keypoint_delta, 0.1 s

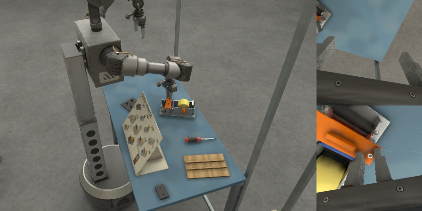R 83 1185 1503, 0 100 0, -62 0 79, 17. L -124 792 1699, 0 100 0, -43 0 91, 110. Base. Camera 2124, 0 64 76, 100 0 0

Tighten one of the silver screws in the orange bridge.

R500499501509499512490499489 L500500501 B500500500
